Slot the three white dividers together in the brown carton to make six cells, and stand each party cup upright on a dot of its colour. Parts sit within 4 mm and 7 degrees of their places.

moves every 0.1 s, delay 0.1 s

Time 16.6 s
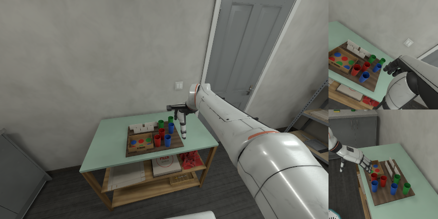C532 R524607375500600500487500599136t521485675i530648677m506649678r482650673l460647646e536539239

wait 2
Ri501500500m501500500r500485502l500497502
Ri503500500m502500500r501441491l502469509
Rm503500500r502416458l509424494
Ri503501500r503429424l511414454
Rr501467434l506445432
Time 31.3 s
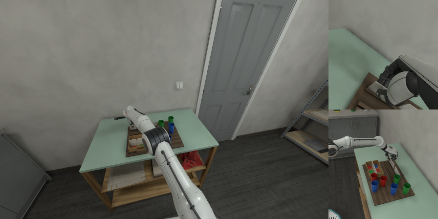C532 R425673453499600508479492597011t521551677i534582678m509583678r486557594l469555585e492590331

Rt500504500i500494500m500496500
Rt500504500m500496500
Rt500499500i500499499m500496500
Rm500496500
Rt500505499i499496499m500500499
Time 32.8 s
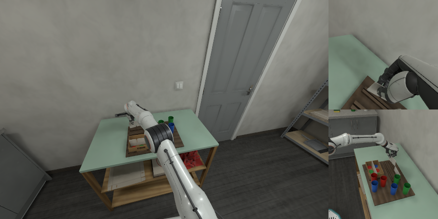C532 R425663452499600508467492594000t521556676i534574678m509576677r486558585l470558576e495583329

R510482478501481500500r499501496l500501497
R511486477500481500500
R511489475500481500500
R511492473500481500500r500502499l500500499
R512494473500481500500
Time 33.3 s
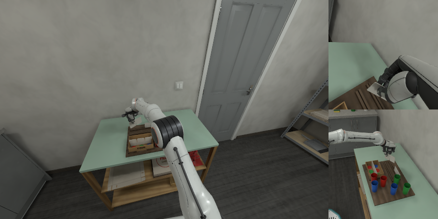C532 R429653442497599511436490576000t521556676i534574678m509576677r486559580l469559573e504568323

R512496473500481500500
R512497473500481499500
R512499472500481499500
R512499472499481499500
R512500473499481499500
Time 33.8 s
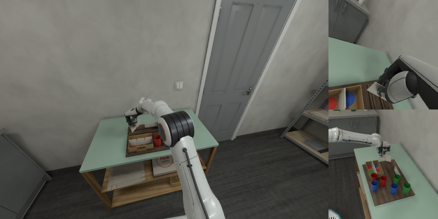C532 R435651427495599512412490546000t521556676i534574678m509576677r486560580l469559572e510560318

R512500473500481499500
R512500472500481500500
R512500473499481499500
R512500473499480499500
R511501473499481499500
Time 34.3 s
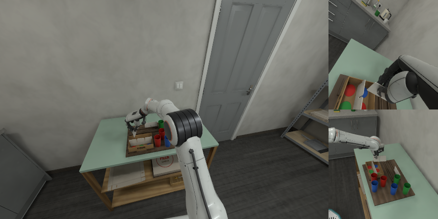C532 R441651413493599512401491513000t521556676i534574678m509576677r486560580l469559572e515556315

R512502473499482499500
R511502476500483499500
R508503482499487499500
R506504489499492499500
R503503495499496499500
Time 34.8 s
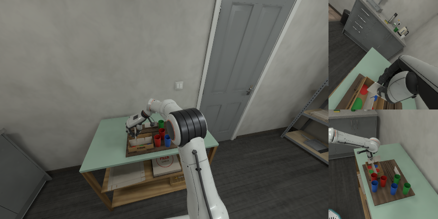C532 R445652401490599511402492482000t521556676i534574678m509576677r486560580l469559572e516554313

hold
R501499498
R501499498499500500500
hold
hold
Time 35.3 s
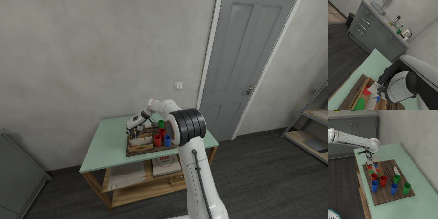C532 R446653399491599510403493478000t521556676i534574678m509576677r486560580l469559572e516555314

R501501500499502500500
R501505499498503501500
R501508499498503501500i497489496m500495498r500501499
R502510499
R501510499
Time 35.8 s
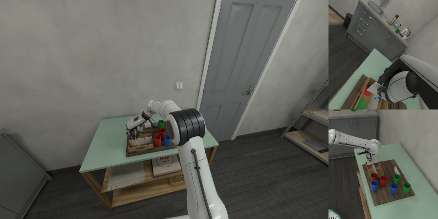C532 R446655399490599508402492481000t521556676i534574678m509576677r486560580l469559572e516556315

R501510499
R501507498
R502505497
R502502497
R501502498499500500500
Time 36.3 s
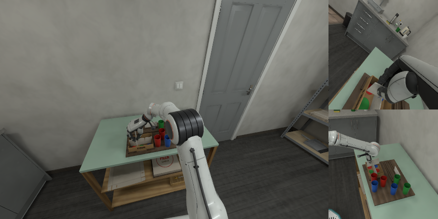C532 R446661399490599508402492482000t521556676i533574678m509577677r486561579l469559572e516557316

R500502501497500499500
R500503503494500499500
R500503504493500499500
R500504504494500499500
R500505502496500499500
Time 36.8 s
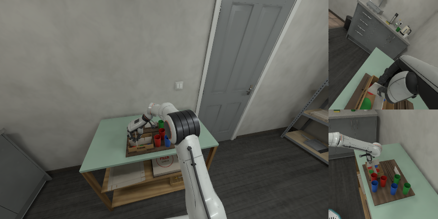C532 R446663399492600501402492482000t520556676i533574678m509577677r486561579l469559572e515561320

R501506501
R501507500t504516495m499494497
R501508499
R501510499
R501510499
